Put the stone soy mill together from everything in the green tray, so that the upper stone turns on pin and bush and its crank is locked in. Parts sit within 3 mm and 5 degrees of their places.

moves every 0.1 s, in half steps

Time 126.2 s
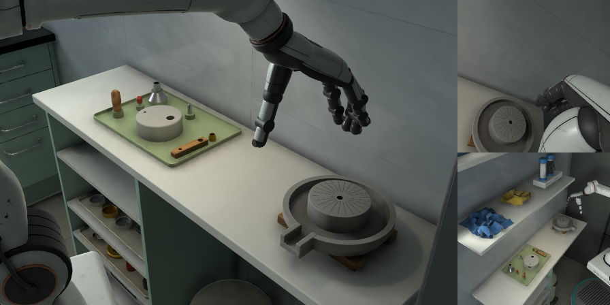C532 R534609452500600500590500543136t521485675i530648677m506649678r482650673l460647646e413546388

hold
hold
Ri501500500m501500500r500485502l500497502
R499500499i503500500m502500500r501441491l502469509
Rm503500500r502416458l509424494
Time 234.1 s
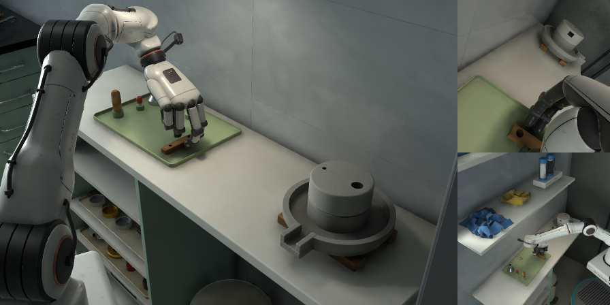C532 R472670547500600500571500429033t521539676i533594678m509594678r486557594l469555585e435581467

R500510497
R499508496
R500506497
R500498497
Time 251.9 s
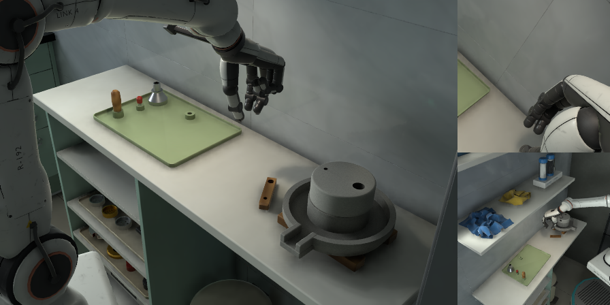C532 R508633516503600500558498581028t521541676i534591678m509591678r486557594l469555585e433545403

R427502580503482503500
R427504580501482501500
R427506580501482501500
R425508578503482503500
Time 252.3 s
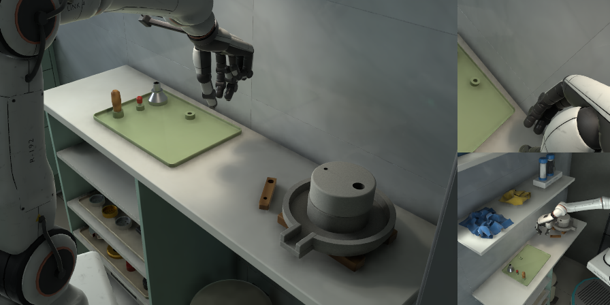C532 R492634534503600500547499588028t521541676i534591678m509591678r486557594l469555585e436546411

R425508578503482503500
R427508577501482501500
R427510577501482501500
R428512578503482503500
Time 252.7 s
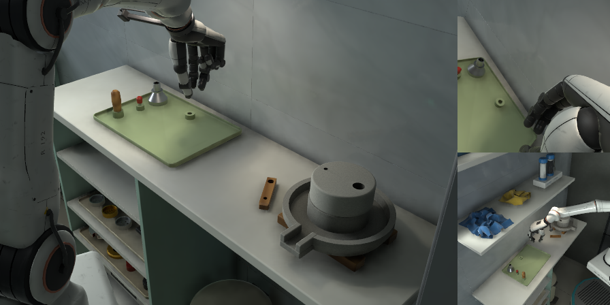C532 R476636551502600499534500594028t521541676i534591678m509591678r486557594l469555585e437549422

R428516578503482503500
R428518578503482503500
R428518575501484501500
R430520577501484501500
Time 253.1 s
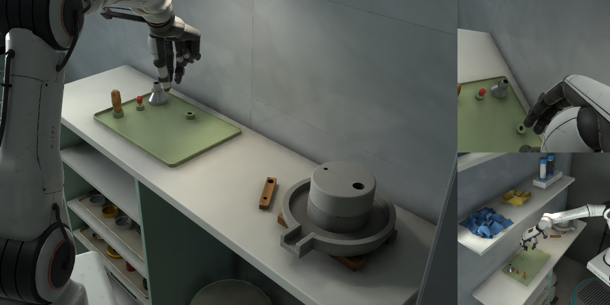C532 R462639566501600499523501597028t521541676i534591678m509591678r486557594l469555585e437555436

R430526577503482503500
R431530576504482502500
R432534574504484502500
R434542570501486501500
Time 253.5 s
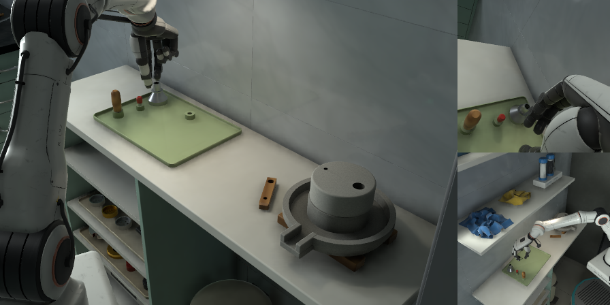C532 R444646585501600499509501600028t521541676i534591678m509591678r486557594l469555585e435564451

R447550558501488501500
R463556543504492502500
R481558523
R494560508
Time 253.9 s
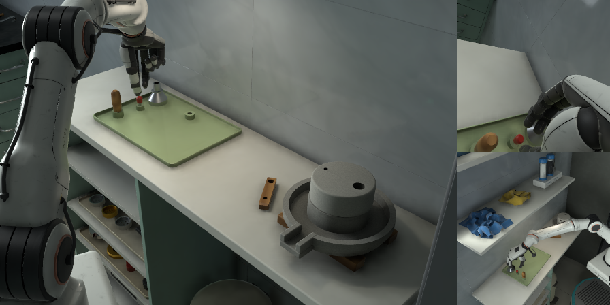C532 R435658595501600498503502600028t521541676i534591678m509592678r486557594l469555585e433574461

R501548499
R504534496
R503518497
hold
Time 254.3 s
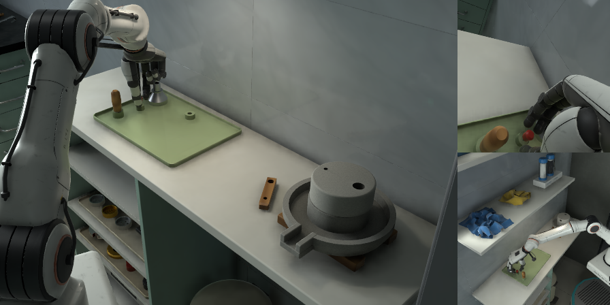C532 R435667596501600499503501600028t521541676i534591678m509592678r486557594l469555585e433575463

hold
hold
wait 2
R502498496
hold
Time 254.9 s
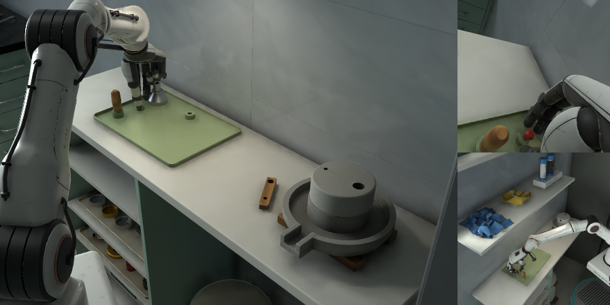C532 R435667595501600500503500600028t521541676i534591678m509592678r486557594l469555585e433575462

hold
hold
R496494498
R494490500t500502500i500496500m500498500
R496492498t500505500i500494500m500496500
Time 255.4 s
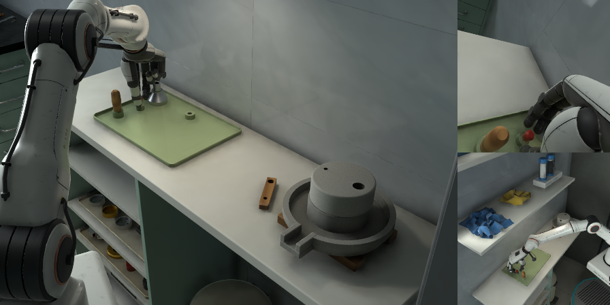C532 R435666596501600500503500600028t521542676i534591678m509591678r486557594l469555585e433575462

Rm500496500
Rt500504500i500494499m500495500
Rt500503500i500494499m500496500
Rt500503500i500495500m500495500
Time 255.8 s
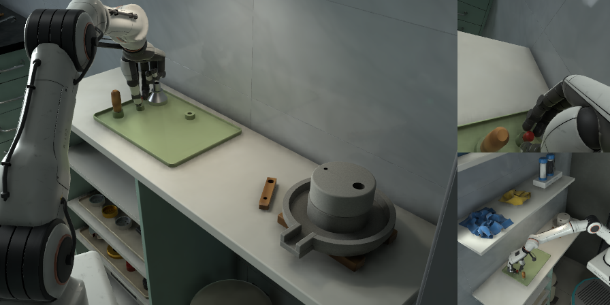C532 R435666596501600500503500600015t521547676i534583678m509585678r486557594l469555585e433575462

Rt500504500i500496500m500495500
Rt500504500i500496500m500495500
Rt500499500i500499500m500495500
Rt500502500i500499500m500499500
